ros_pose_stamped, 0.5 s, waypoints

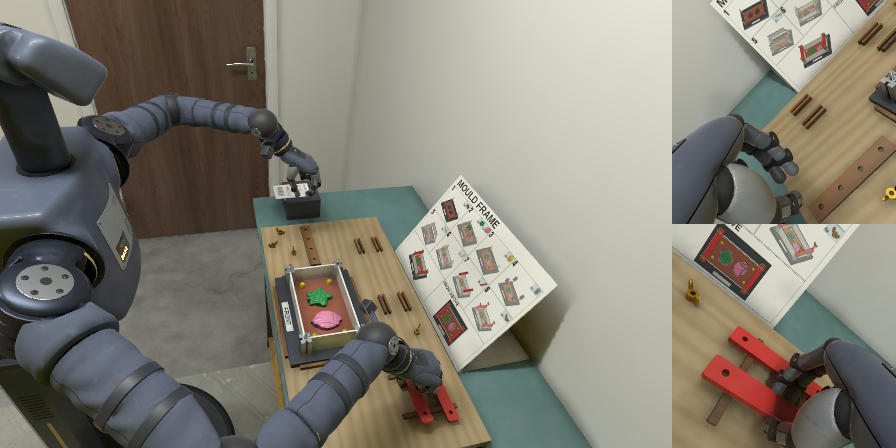R 654 -252 59, 3 0 -100, 100 2 3, 19, tips 15 31 124, 24 64 125, 6 64 125, -10 40 61, -21 40 55. L 521 295 183, 0 0 -100, -98 22 0, 13, tips 15 -33 124, 24 -61 125, 6 -61 125, -10 -40 66, -21 -39 60. Base. Camera 328 -667 847, 23 75 -62, 97 -24 7
right_pose: {position: {x: 0.6541, y: -0.2515, z: 0.0589}, orientation: {x: 0.702, y: 0.712, z: 0.010, w: 0.012}}
right_gripper: {position: 0.0186}
right_thumb: {thumb_x: 0.0154, thumb_y: 0.0306, thumb_z: 0.1242}
right_index: {index_x: 0.0241, index_y: 0.0642, index_z: 0.1250}
right_middle: {middle_x: 0.0056, middle_y: 0.0642, middle_z: 0.1248}
right_ring: {ring_x: -0.0097, ring_y: 0.0402, ring_z: 0.0611}
right_little: {little_x: -0.0208, little_y: 0.0400, little_z: 0.0554}
left_pose: {position: {x: 0.5208, y: 0.2954, z: 0.1829}, orientation: {x: 0.626, y: -0.780, z: 0.000, w: 0.001}}
left_gripper: {position: 0.0127}
left_thumb: {thumb_x: 0.0150, thumb_y: -0.0331, thumb_z: 0.1241}
left_index: {index_x: 0.0235, index_y: -0.0606, index_z: 0.1251}
left_middle: {middle_x: 0.0062, middle_y: -0.0610, middle_z: 0.1252}
left_ring: {ring_x: -0.0097, ring_y: -0.0404, ring_z: 0.0661}
left_little: {little_x: -0.0210, little_y: -0.0389, little_z: 0.0597}
base: {forward: 0.0000, left: 0.0000, turn_left: 0.000}

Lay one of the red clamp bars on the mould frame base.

right_pose: {position: {x: 0.6198, y: -0.2168, z: 0.1048}, orientation: {x: 0.551, y: 0.834, z: 0.013, w: 0.011}}
right_gripper: {position: 0.0037}
right_thumb: {thumb_x: 0.0172, thumb_y: 0.0511, thumb_z: 0.1176}
right_index: {index_x: 0.0226, index_y: 0.0539, index_z: 0.1216}
right_middle: {middle_x: 0.0053, middle_y: 0.0538, middle_z: 0.1204}
right_ring: {ring_x: -0.0097, ring_y: 0.0411, ring_z: 0.0574}
right_little: {little_x: -0.0211, little_y: 0.0407, little_z: 0.0528}
left_pose: {position: {x: 0.5206, y: 0.2955, z: 0.1830}, orientation: {x: 0.626, y: -0.780, z: 0.000, w: 0.001}}
left_gripper: {position: 0.0125}
left_thumb: {thumb_x: 0.0150, thumb_y: -0.0334, thumb_z: 0.1242}
left_middle: {middle_x: 0.0064, middle_y: -0.0603, middle_z: 0.1252}
left_ring: {ring_x: -0.0098, ring_y: -0.0406, ring_z: 0.0656}
left_little: {little_x: -0.0205, little_y: -0.0386, little_z: 0.0596}
